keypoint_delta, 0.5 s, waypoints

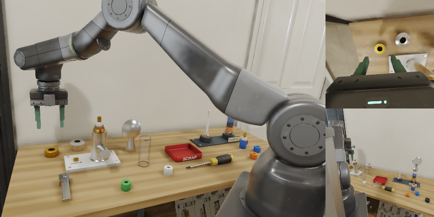R -364 297 765, -1 100 1, 90 1 43, 60. Base. Camera 415, 2 26 96, 100 -8 0

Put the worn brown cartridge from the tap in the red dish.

R531424497526500509479499488 B500500500
